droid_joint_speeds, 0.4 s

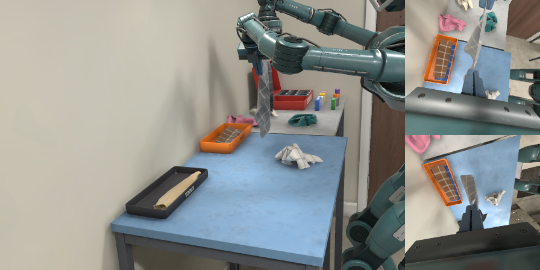R joints 113 28 -85 69 -67 103 137, 519 -132 367, -1 19 -98, -100 -1 1, 2. L joints 99 25 -79 79 115 -77 -34, 515 -1 314, 1 -57 -82, -100 1 -1, 2. Torso joints 372. Base. Camera 124 1398 499, 40 -87 -28, -92 -40 -7

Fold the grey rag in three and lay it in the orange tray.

[0.10, -0.17, -0.04, -0.17, -0.03, 0.15, 0.01, 1.00, -0.38, 0.18, 0.19, 0.20, 0.11, 0.49, -0.18, 1.00, -0.003, 0.000, 0.000, 0.000]
